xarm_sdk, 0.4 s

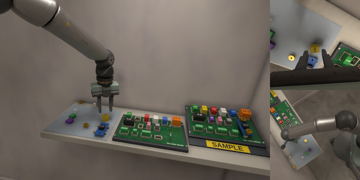R 625 59 58, 0 0 -100, 95 -33 0, 37. Base. Camera 323 -486 401, 61 70 -37, 77 -63 6
arm.set_servo_cartesian([625.0, 58.7, 57.8, -180.0, 0.2, 71.0])
arm.set_gripper_position(282)
base.move(0.0, 0.0, 0.0)

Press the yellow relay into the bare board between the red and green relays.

arm.set_servo_cartesian([624.2, 59.3, 25.8, -180.0, 0.2, 70.5])
